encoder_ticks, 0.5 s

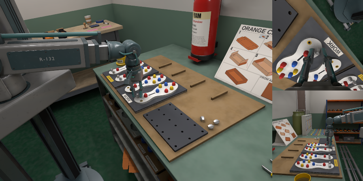R joints -51 79 19 19 0 -79 -53, 359 380 57, 0 0 -100, -97 -23 0, 23. Torso joints 706. Base. Camera 740 -208 525, -46 70 -54, 87 47 -12
1470,2952,19,19,2049,1145,1448,23,706,0,0,2048

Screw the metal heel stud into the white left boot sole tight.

1470,2952,19,19,2049,1144,1322,0,706,0,0,2048
